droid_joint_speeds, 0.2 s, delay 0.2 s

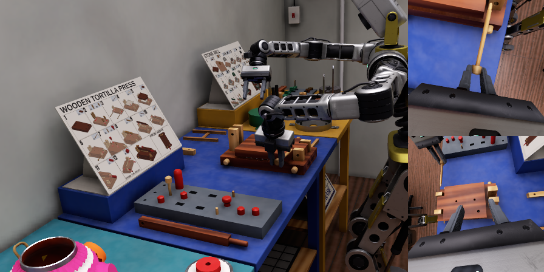R joints 92 17 -81 72 113 -67 -38, 520 62 236, 0 65 -76, 100 0 0, 56. L joints 111 86 -119 106 108 -75 -84, 370 370 102, 2 -33 -94, -98 17 -8, 20. Torso joints 420. Base. Camera 95 1612 643, 36 -87 -33, -93 -35 -9

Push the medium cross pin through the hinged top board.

[0.00, 0.00, 0.00, 0.00, 0.00, 0.00, 0.00, 0.49, -0.07, -0.02, -0.04, 0.00, 0.00, 0.08, 0.01, 1.00, 0.000, 0.000, 0.000, 0.00]
